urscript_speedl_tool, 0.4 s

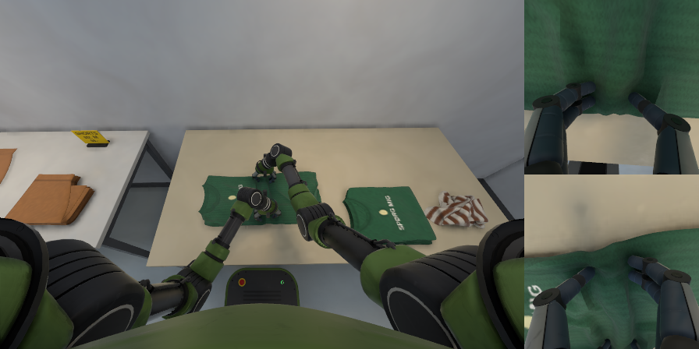R 12 852 509, 0 100 0, 100 0 4, 46, tips 0 -32 145, 12 31 146, -12 31 146. L 23 852 302, 0 100 0, 100 0 4, 46, tips 0 33 145, 12 -30 146, -12 -30 146. Base. Head 0 57. Camera 1671, 0 84 54, 100 0 0

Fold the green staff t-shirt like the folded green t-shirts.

speedl(in_tool([0.000, 0.000, 0.000, 0.00, 0.00, 0.00]), a=5) # right
rq_move(255) # right
set_thumb([0.000, 0.094, -0.032]) # right
set_index([0.000, -0.077, -0.020]) # right
set_middle([0.000, -0.078, -0.020]) # right
speedl(in_tool([0.001, 0.000, -0.003, 0.00, 0.00, 0.00]), a=5) # left
rq_move(255) # left
set_thumb([0.000, -0.089, -0.030]) # left
set_index([0.000, 0.079, -0.021]) # left
set_middle([0.000, 0.077, -0.021]) # left
set_base([0.000, 0.000, 0.000])
set_head([0.00, 0.00])
